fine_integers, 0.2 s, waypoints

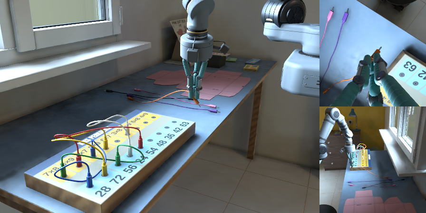R 428 111 108, 7 -17 -98, -95 29 -12, 7. Camera 57 1030 430, 45 -82 -35, -88 -48 0
42774,11142,10790,18249,-24853,2814,726

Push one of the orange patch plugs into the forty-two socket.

43008,13330,11181,17755,-26026,5108,0
